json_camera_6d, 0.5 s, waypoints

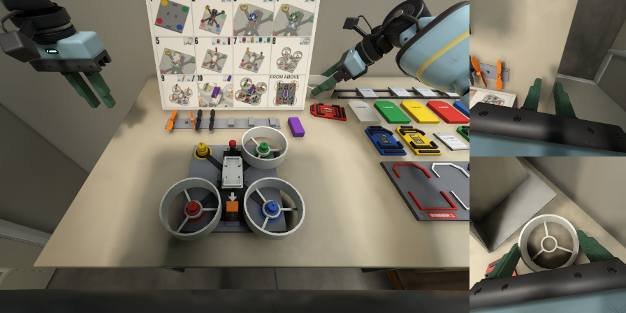R 278 -238 548, -50 27 82, 51 -68 53, 99. L -291 -121 368, 0 62 79, -100 -1 1, 24. Base. Head 0 52. Camera 316, 0 -62 -79
{"right": {"position": [0.278, -0.238, 0.548], "rotation": [-0.700, -0.683, -0.207, 0.507, -0.680, 0.530], "gripper": 0.099}, "left": {"position": [-0.291, -0.121, 0.368], "rotation": [-0.009, 0.786, -0.618, -1.000, -0.007, 0.006], "gripper": 0.024}, "base": [0.000, 0.000, 0.000], "head": [0.002, 0.906]}

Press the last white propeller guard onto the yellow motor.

{"right": {"position": [0.279, -0.259, 0.521], "rotation": [-0.696, -0.689, -0.203, 0.515, -0.676, 0.528], "gripper": 0.089}, "left": {"position": [-0.291, -0.121, 0.368], "rotation": [-0.009, 0.786, -0.618, -1.000, -0.007, 0.006], "gripper": 0.024}, "base": [0.000, 0.000, 0.000], "head": [0.001, 0.906]}
